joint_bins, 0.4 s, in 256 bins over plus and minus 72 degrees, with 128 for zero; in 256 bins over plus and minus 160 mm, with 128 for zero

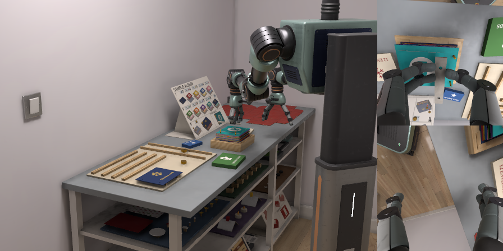R joints 43 -14 51 -13 -95 -17, 619 -120 118, -1 -5 -100, 90 44 -3, 126, tips 0 -81 142, 12 80 143, -12 80 143. L joints 43 -14 52 -10 -95 -38, 619 109 121, 0 0 -100, -69 73 0, 14, tips 0 17 129, 12 -15 130, -12 -15 131. Torso joints 816. Base. Camera -1490 1044 741, 92 -30 -26, -31 -95 0

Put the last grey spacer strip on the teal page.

128 128 128 128 128 128 255 128 128 128 128 128 128 128 128 128 119 128 141 126 125 125 0 128 128 128 128 128 128 128 128 128 128 128 128 128
